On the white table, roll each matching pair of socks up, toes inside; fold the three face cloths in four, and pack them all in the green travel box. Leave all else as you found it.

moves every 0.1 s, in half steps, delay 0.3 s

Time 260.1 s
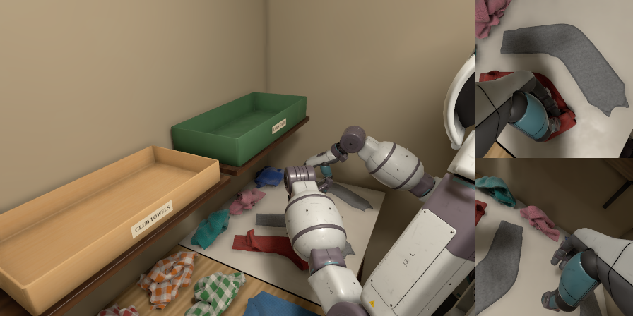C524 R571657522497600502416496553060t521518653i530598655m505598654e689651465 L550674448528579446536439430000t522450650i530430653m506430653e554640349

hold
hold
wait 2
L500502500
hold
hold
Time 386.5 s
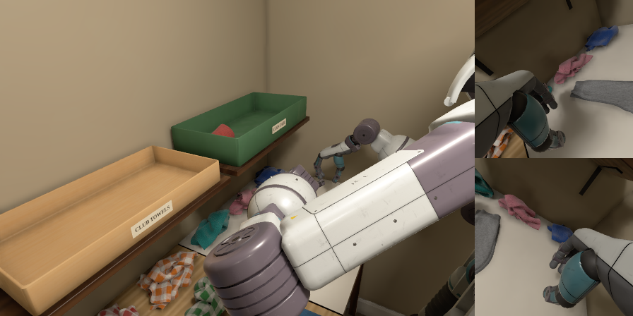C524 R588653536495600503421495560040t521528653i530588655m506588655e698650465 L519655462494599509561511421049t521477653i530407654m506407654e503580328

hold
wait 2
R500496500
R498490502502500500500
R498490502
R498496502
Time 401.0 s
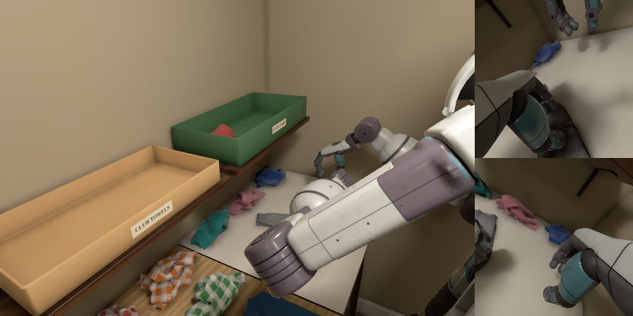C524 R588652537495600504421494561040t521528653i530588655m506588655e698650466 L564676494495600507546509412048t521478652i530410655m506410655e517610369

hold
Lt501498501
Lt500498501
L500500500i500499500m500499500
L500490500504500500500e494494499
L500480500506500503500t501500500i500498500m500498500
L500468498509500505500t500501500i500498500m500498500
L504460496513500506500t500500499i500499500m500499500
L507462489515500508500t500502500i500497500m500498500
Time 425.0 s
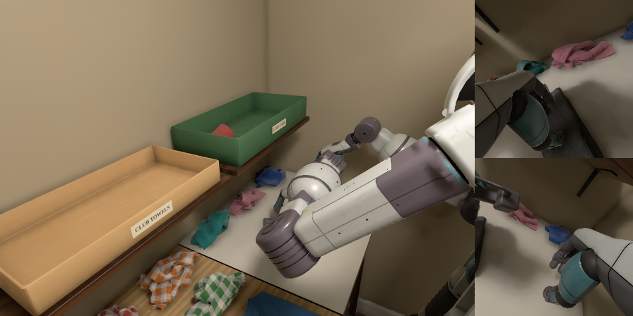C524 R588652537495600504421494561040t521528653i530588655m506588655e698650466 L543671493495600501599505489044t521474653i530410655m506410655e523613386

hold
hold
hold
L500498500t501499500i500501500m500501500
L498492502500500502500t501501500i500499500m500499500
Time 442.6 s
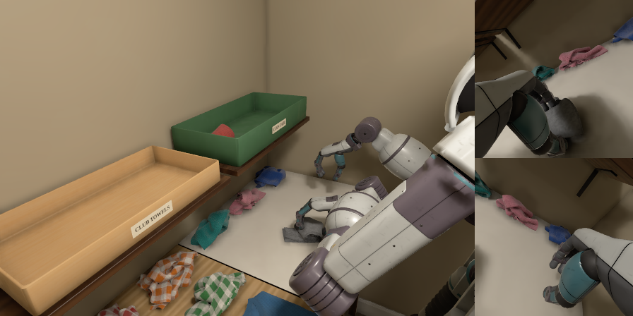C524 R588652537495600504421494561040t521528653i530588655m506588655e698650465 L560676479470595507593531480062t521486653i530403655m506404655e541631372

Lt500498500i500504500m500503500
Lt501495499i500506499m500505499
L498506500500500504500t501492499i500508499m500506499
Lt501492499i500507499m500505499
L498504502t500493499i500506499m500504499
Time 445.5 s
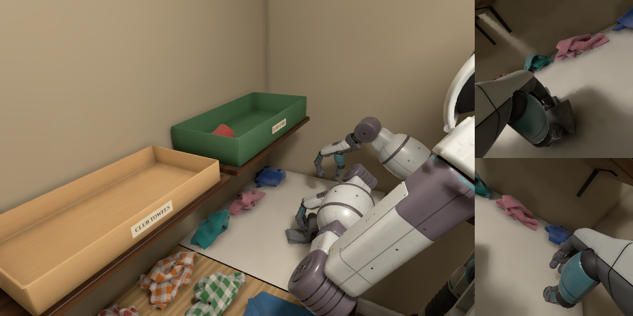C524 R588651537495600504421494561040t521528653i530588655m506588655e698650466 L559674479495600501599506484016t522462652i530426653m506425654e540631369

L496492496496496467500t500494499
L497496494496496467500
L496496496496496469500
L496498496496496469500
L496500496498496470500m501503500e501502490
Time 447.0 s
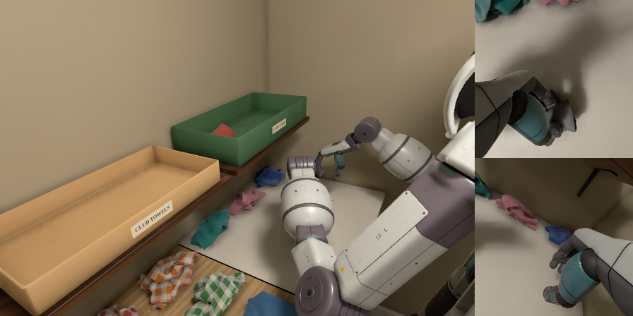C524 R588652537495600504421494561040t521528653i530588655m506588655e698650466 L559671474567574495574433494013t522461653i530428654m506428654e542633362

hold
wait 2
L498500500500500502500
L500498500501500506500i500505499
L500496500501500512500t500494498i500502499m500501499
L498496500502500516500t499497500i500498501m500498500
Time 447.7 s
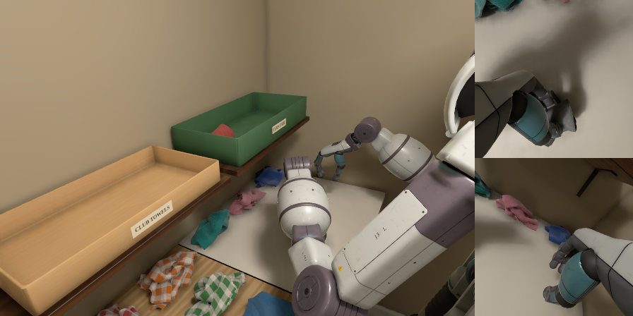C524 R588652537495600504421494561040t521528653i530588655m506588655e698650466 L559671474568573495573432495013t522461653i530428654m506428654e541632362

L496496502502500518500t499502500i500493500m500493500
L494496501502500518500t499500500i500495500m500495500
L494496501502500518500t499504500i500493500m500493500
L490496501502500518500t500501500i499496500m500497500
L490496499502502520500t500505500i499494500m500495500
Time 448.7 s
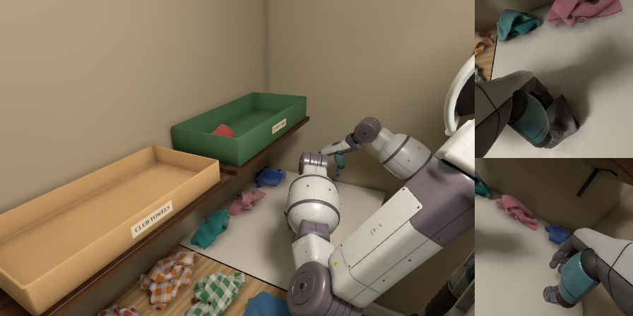C524 R588652537495600504421494561040t521528653i530588655m506588655e698650466 L555670475544590497589456492029t521467653i530417654m506417655e538630362

L474496501502502520500t500504500i500496500m500496500
L474498501501502522500t500505500i500495500m500496500
L474498501501502522500e482486500
L476500501502502520500m500497500
L476500499502502520500
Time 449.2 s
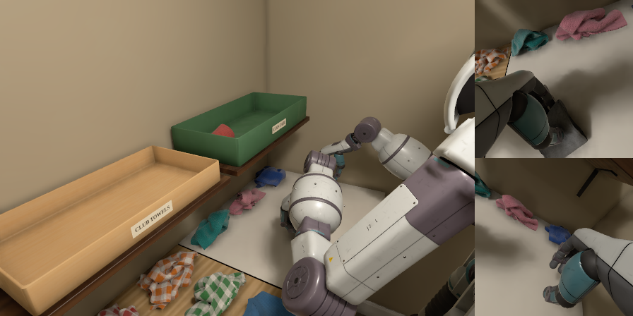C524 R588652537495600504421494561040t521528653i530588655m506588655e698650466 L548669475528596498596472491038t521471653i530413654m506413655e535627362

L478500499502504520500
L478500499503504523500
L478502499503502523500
L478504499503502525500
L478504501503502527500
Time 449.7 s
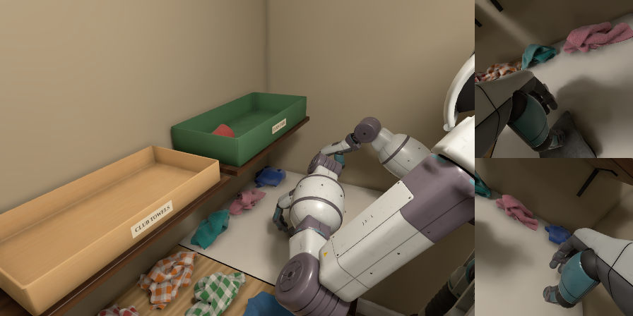C524 R588652537495600504421494561040t521528653i530588655m506588655e698650466 L541669475509600499599491488046t521475653i530409654m506409655e531625362

L484504500503502523500
L488504501504502517500
L494502499503500510500e492494501
L498500500500500504500
hold
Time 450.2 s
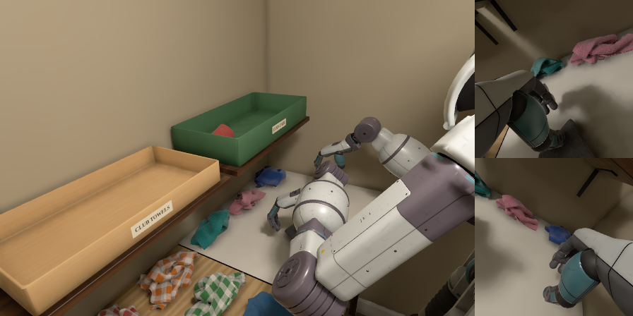C524 R588652537495600504421494561040t521528653i530588655m506588655e698650466 L535670475489599502598511486046t521475653i530409654m506409655e530624361

hold
hold
hold
hold
L498496500t501501500i500499500m500499500
L498488502
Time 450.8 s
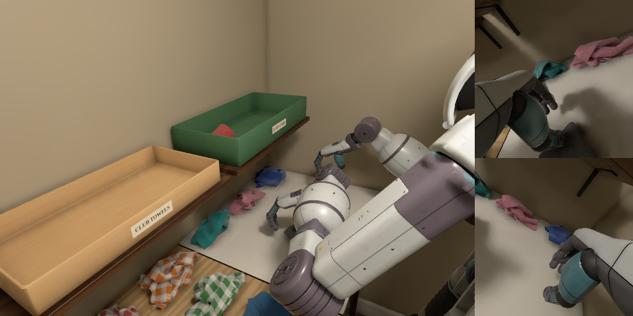C524 R588652537495600504421494561040t521528653i530588655m506588655e698650466 L534670475486599502598514486046t521475653i530409654m506409655e529623362

L496478502502500502500t500503500i500497500m500497500
L498474502t500501500i500499500m500499500
L498474500500500502500t500504500i500496500m500496500
L500476500500500502500t500501500i500499500m500499500
L500478500t500505500i500496500m500496500
L502482500t500501500i500499500m500499500
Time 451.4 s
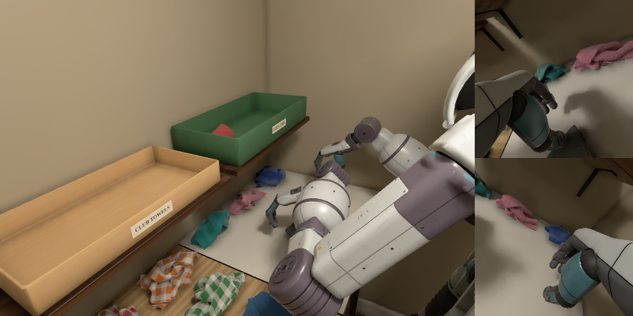C524 R588652537495600504421494561040t521528653i530588655m506588655e698650466 L534666475485599503598515486050t521477653i530407655m506407655e528622362

L508484501t500504500i500496500m500496500
L516484502t500501500i500499500m500499500
L522486501500498500500t500504500i500496500m500496499
L526488501t500501500i500499500m500499499
L528492499t500504500i500496500m500496500e506504517
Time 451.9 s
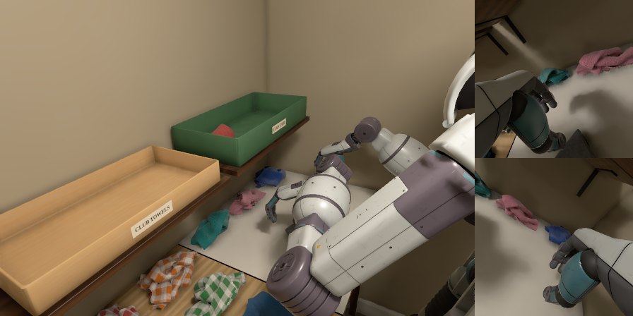C524 R588652537495600504421494561040t521528653i530588655m506588655e698650466 L535661475485599503598516486058t521481653i530403655m506403655e528622363

L526494499500498500500t500501500i500499500m500499500e504502517
L524498501t500505500i500496500m500496500e508506515
L524500501498498500500t500501500i500499500m500499500e512510514
L526502501498498498500t500504500i500496500m500496500e517512510
L526500501t500501500i500499500m500499500e525518507
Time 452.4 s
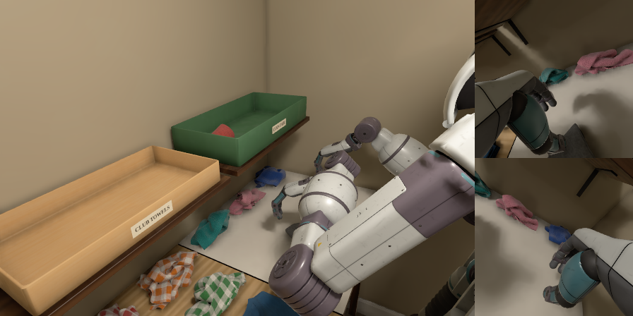C524 R588652537495600504421494561040t521528653i530588655m506588655e698650466 L541658475484599503598516488064t521484653i530400655m506399654e530623367

L528502503500500496500t500504500i500496500m500496500e559548495
L528506501500500496500t501501500i500499500m500499500e592572487
L523506497498498496500t501504500i500496500m500496500e578558489
L514502498t500507500i500494500m500494500e541526497
L506500501t500510500i500490500m500491500e510504501
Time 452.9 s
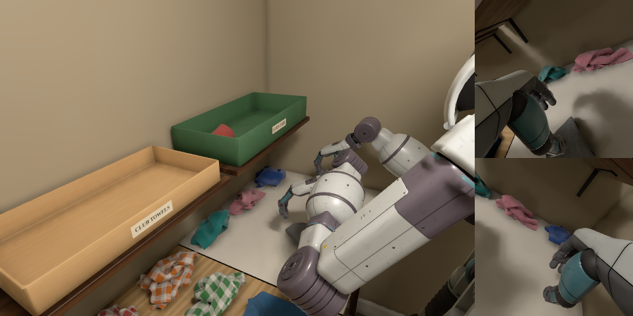C524 R588652537495600504421494561040t521528653i530588655m506588655e698650465 L548659476487599502598513488072t521488653i530396655m505395654e541632367

Lt500509500i500491500m500491500
L500502500t500506500
hold
hold
L501504494500498498500t500502500i500498500m500498500
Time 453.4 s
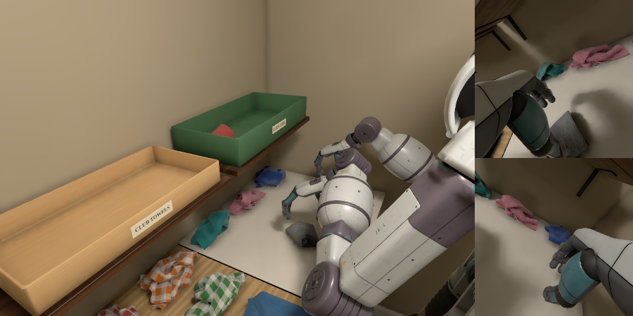C524 R588652537495600504421494561040t521528653i530588655m506588655e698650466 L550659476488599501599512489093t521498653i530385655m505385654e546636366

L499508490500496498500
L500516484500494496500t500504500i500496500m500496500
L500522482501492494500t500501500i500499500m500499500
L500530484499490492500t500504500i500496500m500496500
L499536492499490492500
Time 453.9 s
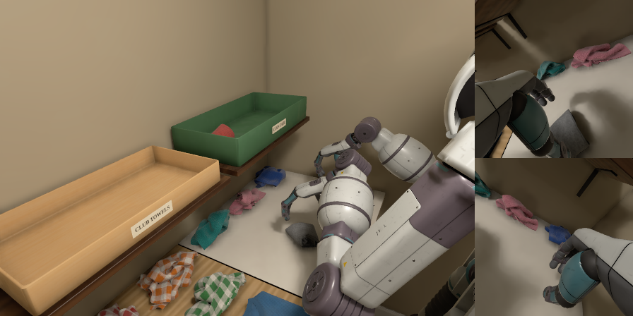C524 R588652537495600504421494561040t521528653i530588655m506588655e698650466 L550661474489599501599511491099t521502653i530382655m505382654e547636365

L498542498499490494500
L498548500501492494500t500499500i500501500m501500500
L498552500501494494500
L498552500500496496500m500502500
L500536500500498498500m500501500
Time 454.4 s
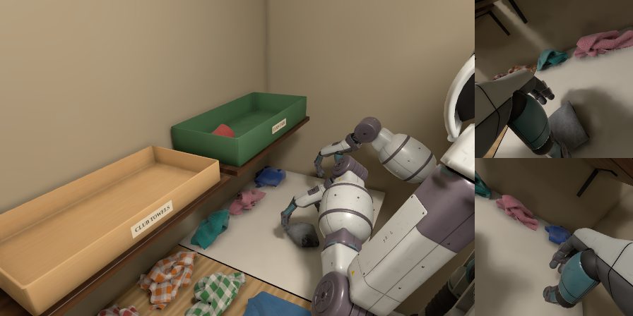C524 R588652537495600504421494561040t521528653i530588655m506588655e698650466 L550669472495600500600505499108t521506653i530378655m505378654e552639362

L502520500t500495501i500503500m500502500
Lt500499500i500501500
Lt500498500
Lt500495500i500502500m500502500
Lt500499500i500503500m500503500
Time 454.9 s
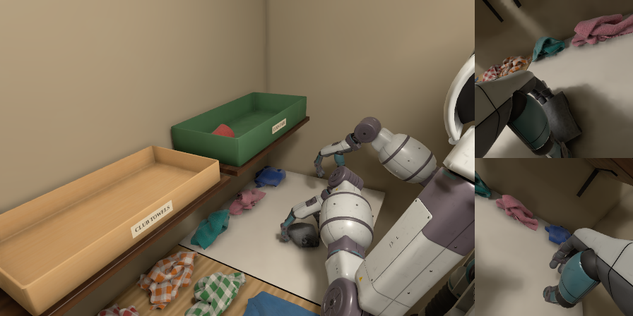C524 R588652537495600504421494561040t521528653i530588655m506588655e698650466 L550678472498600500600502501102t521503654i530381655m506380654e555641360

Lt500499500i500501500m500501500
Lt500496500i500503500m500503500
Lt500493500i500504500m500503500
Lt500494500
Lt500501500i500501500m500502500
Lt501500500i500501500
Lt500496500i500503500m500502500
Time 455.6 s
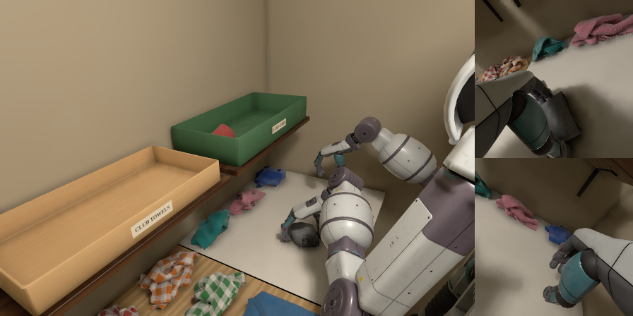C524 R588652537495600504421494561040t521528653i530588655m506588655e698650466 L550678472498600500600502501089t521496654i530387655m506386654e555641360

Lt500493500i500505500m500503500
hold
Lt500494500i500504500m500504500
Li500503500
Lt500495500i500504500m500504500
Lt500496500i500504500m500504500
Lt500495500i500505500m500504500
Lt500495500i500505500m500504500
Lt500495500i500504500m500504500
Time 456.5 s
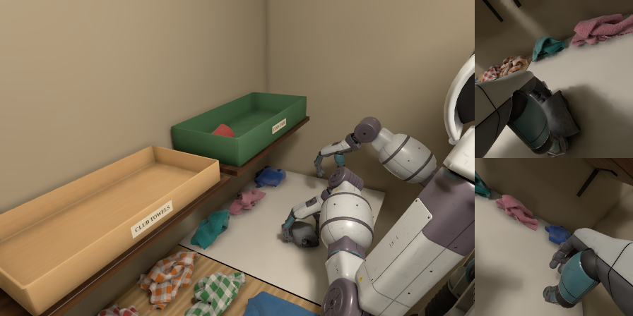C524 R588652537495600504421494561040t521528653i530588655m506588655e698650466 L550678472498600500600502501073t521486654i530394655m506392654e555641360

Lt500495500i500504500m500504500
Lt500495499i500504500m500504500
Lt500495499i500505500m500504500
Lt500495499i500505499m500505499
Lt500496500i500505500m500505500
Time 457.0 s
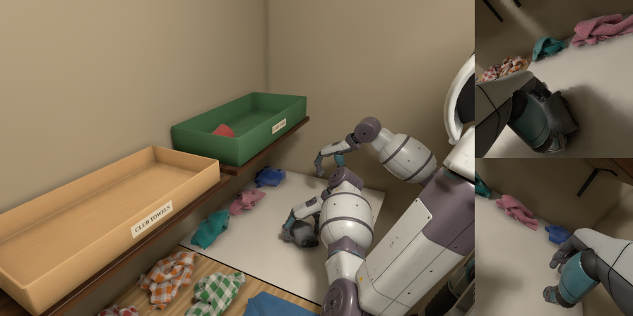C524 R588652537495600504421494561040t521528653i530588655m506588655e698650466 L550678472498600500600502501060t522480654i530400655m506398654e555641360

Lt500496500i500504500m500504500
Lt500496500i500503500m500503500
Lt500496500i500504500m500504500
Lt500496500i500504500
Lt500496500i500504500m500503500
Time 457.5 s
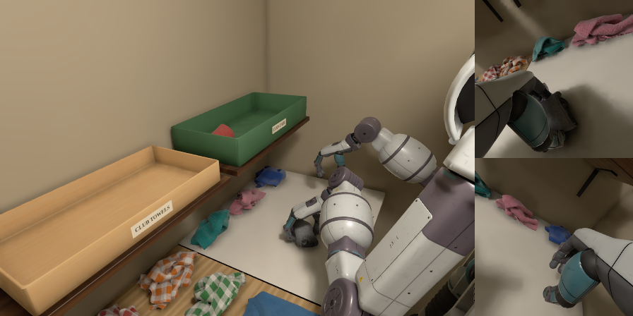C524 R588652537495600504421494561040t521528653i530588655m506588655e698650466 L550678472498600500600502501048t522474653i530407655m506404654e555641360

Lt500495499i500504499m500503499
Lt500495499i500504499m500504500
hold
hold
Lt501497500i500502500m500502500
Li500502500
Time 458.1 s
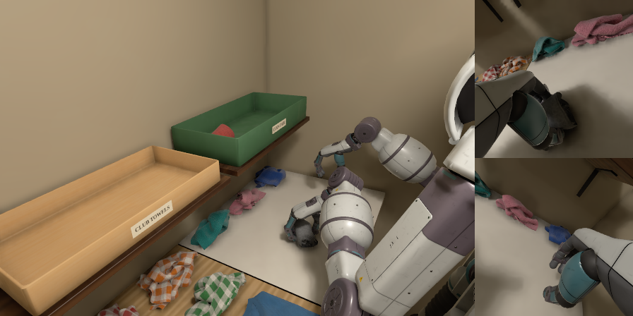C524 R588652537495600504421494561040t521528653i530588655m506588655e698650466 L550678472498600500600502501037t521468652i530412654m506410654e555641360

Li500503500
Lt500497500i500503500m500502500
Li500503500
Lt500497500i500503500m500502500
Lt500496500i500503500m500503500
Lt500496499
Li500503499
L500494500500502500500t501496499i500504499m500503499
L500482500500504500500e486494502
L500464502500508502500e479490506
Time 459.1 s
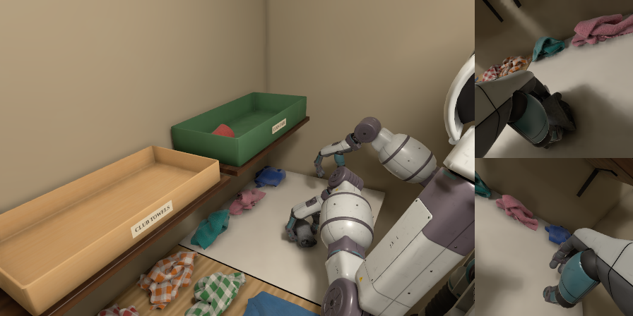C524 R588652537495600504421494561040t521528653i530588655m506588655e698650466 L550678472498600500600502501028t521464652i530417654m506415654e555641360

L502450502500510502500e475486507
L502442504500514502500
L503442506500518502500
L503444506498522502500
L503442508500522504500
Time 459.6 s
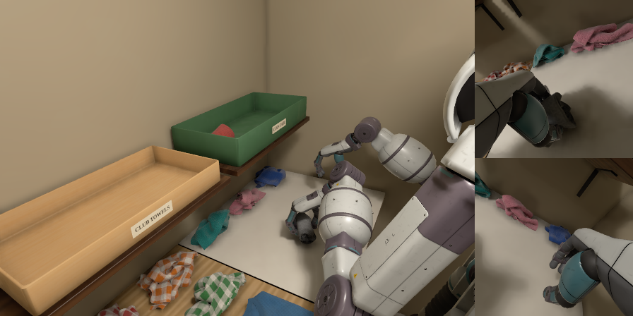C524 R588651537495600504421494561040t521528653i530588655m506588655e698650466 L551669472496600501600504494025t522463652i530418654m506417654e550638361

L501442510500524504500e463476506
L505446511500528502500e461474503
L501450512500526502500e464476502
L501462508502522500500e474482499
L501478506500514500500
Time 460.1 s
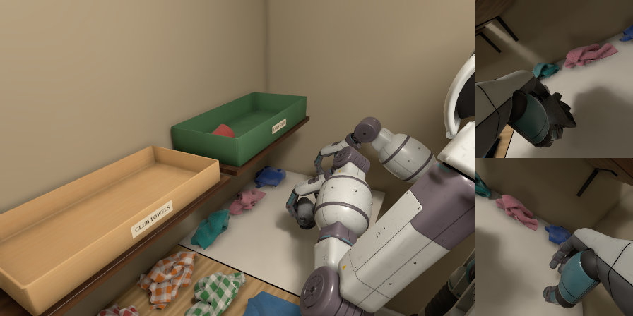C524 R588651537495600504421494561040t521528653i530588655m506588655e698650466 L551655474494600501596507474025t522463652i530418654m506417654e542633362

L502490502500506500500
hold
L500500500
hold
hold
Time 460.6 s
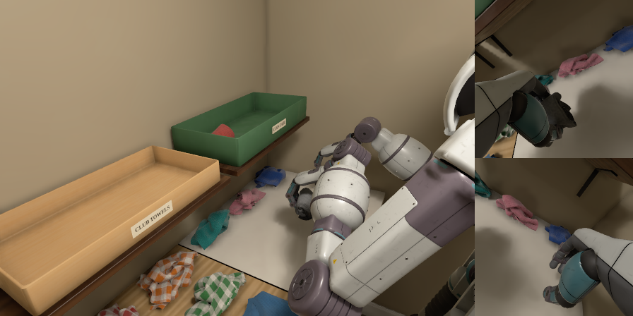C524 R588652537495600504421494561040t521528653i530588655m506588655e698650466 L552649476493600502593507464025t522463652i530418654m506417654e539631363

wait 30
L500482504500508500500
L501464508502516502500
L503438512504526504500
L507426513502532504500e459464509
L506412517502536502500e452458514
L506410519502536502500e454458517
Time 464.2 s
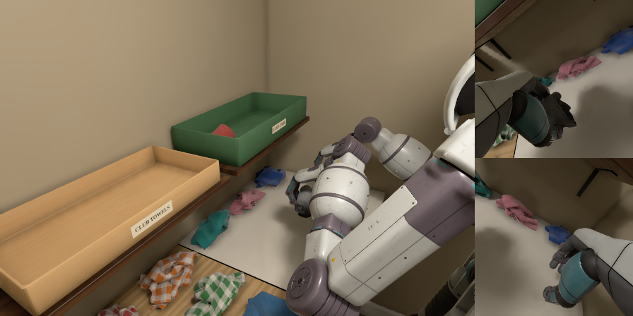C524 R588651537495600504421494561040t521528653i530588655m506588655e698650466 L552645477492600503590508458025t522463652i530418654m506417654e536628363

L506414519504534502500e459462519
L506410519504532502500e459460521
L506410519504532502500e461458524
L506406519504532502500e463456526
L506408519504532502500e464456530
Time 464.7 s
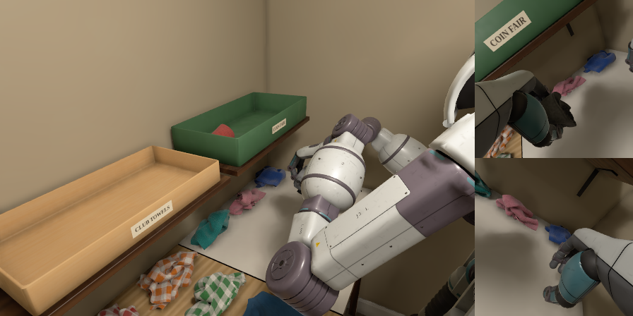C524 R588652537495600504421494561040t521528653i530588655m506588655e698650465 L553623482491599508573512433025t522463652i530419654m506417654e525618368

L506408521504530502500e466454534
L505410523504524500500e471454541
L505406523504518500500
L505404523504512500500
L503402523504510502500
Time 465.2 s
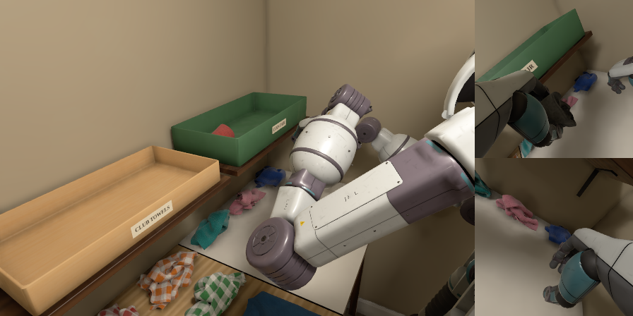C524 R588652537495600504421494561040t521528653i530588655m506588655e698650466 L555600487491599513553516416024t522462652i530419654m506417653e516607376

L501398522506508503500
L499398524506506503500e479438558
L499404526506504503500e464414546
L496414530506502503500e452390531
L494434536504500502500e457396521
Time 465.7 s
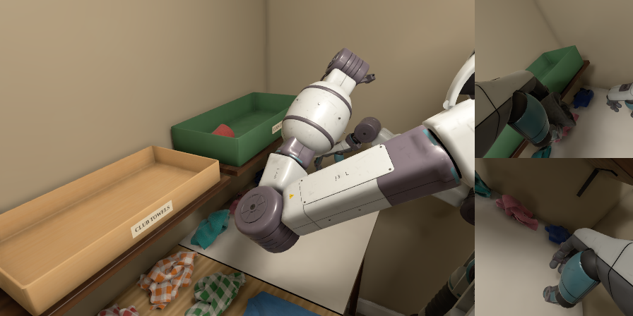C524 R588652537495600504421494561040t521528653i530588655m506588655e698650466 L556575492491598518544520412024t522462652i530419654m506417653e511594391

L489450545504498502500e478426530
L481462562502494502500e497454542
L471470577502490500500
L463472590502486500500
L458480596504484500500
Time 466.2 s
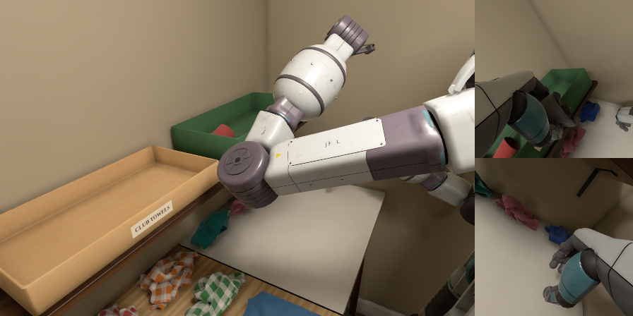C524 R588652537495600504421494561040t521528653i530588655m506588655e698650465 L554557502489597522543524413024t522462652i530419654m506417653e504573400

L456486596504482502500e514468554
L457492592504482500500e503444541
L459498594502484500500e496422534
L458504598502484500500e502426536
L458512600500482498500e518452550
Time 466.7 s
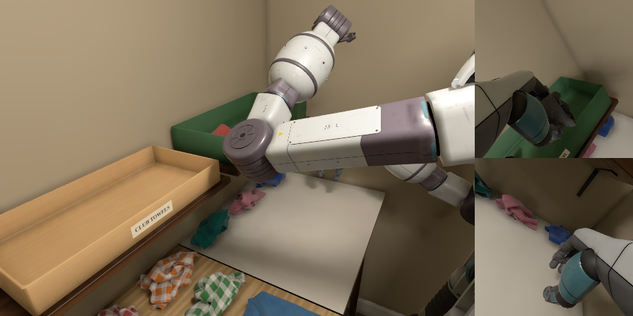C524 R588652537495600504421494561040t521528653i530588655m506588655e698650466 L545552524486597520554525420024t522462652i530419654m506417653e507564414

L458516602500482498500e531476560
L458520598500482498500e537488563
L459524588500482500500e538490557
L460528568498484500500
L462534550498484498500
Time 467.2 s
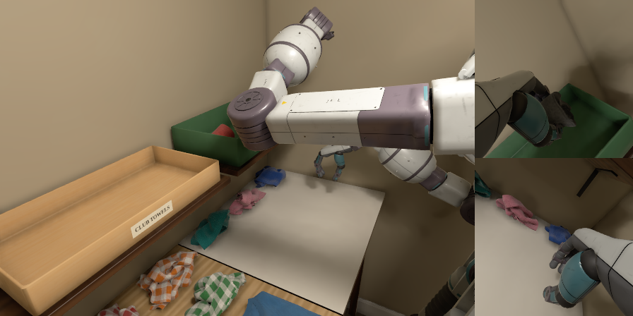C524 R588652537495600504421494561040t521528653i530588655m506588655e698650466 L534554549485597517566523428024t522462652i530419654m506417653e512552427

L464554536496486496500
L467574526495488493500
L476576517495490493500
L483562508496492496500e506524503
L492536503e500512498
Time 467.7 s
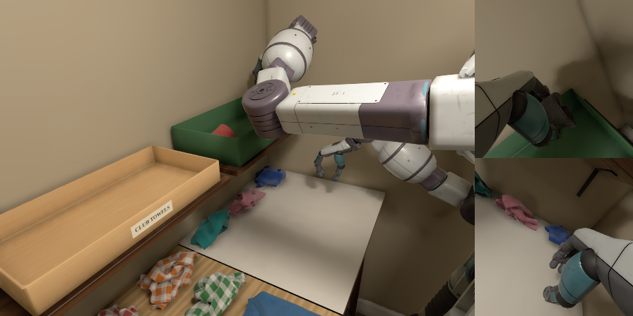C524 R588652537495600504421494561040t521528653i530588655m506588655e698650465 L525564563486598511576518437024t522462652i530419654m506417653e519553436

hold
hold
hold
hold
hold
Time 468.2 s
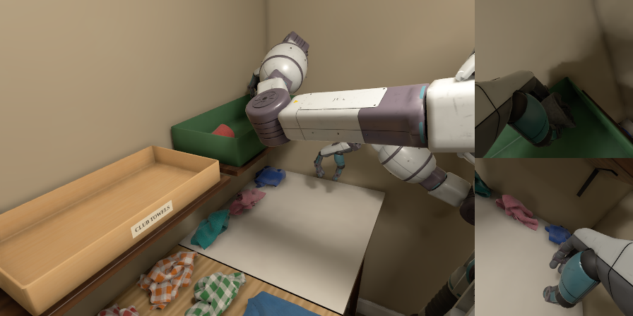C524 R588651537495600504421494561040t521528653i530588655m506588655e698650466 L522574565489599508579514440024t522462652i530419654m506417653e520556436

hold
L498500502
hold
hold
hold
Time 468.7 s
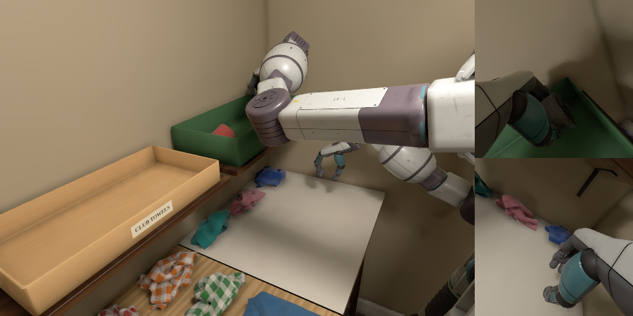C524 R588652537495600504421494561040t521528653i530588655m506588655e698650466 L522574565489599508579514440024t522462652i530419654m506417653e520556436

L504508502500500498500
L507518507498498498500
L511530509496498496500
L515536510496498496500
L514540504497498494500
L512540499495496493500
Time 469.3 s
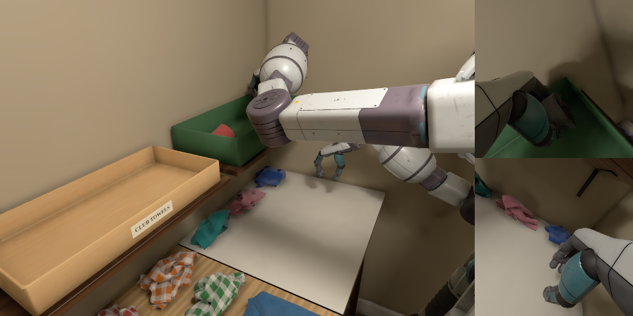C524 R588652537495600504421494561040t521528653i530588655m506588655e698650466 L523577565490599508579513440024t522462652i530419654m506417653e522558438

L506532497495496493500
L506522497497496494500
L504514498
hold
hold
